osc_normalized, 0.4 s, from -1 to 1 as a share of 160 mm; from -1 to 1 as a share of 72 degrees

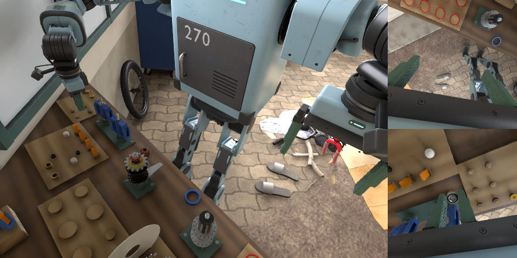R 361 -332 914, 1 0 -100, -28 -96 0, 20. L 307 380 1149, 0 0 -100, 0 -100 0, 110. Base. Camera 626 336 1427, -60 -40 -69, -62 78 8

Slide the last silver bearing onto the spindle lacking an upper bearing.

[-0.035, 0.507, 0.216, 0.000, 0.000, 0.000, 0.99, 0.000, 0.000, 0.000, 0.000, 0.000, 0.000, -1.00, 0.000, 0.000, 0.000]
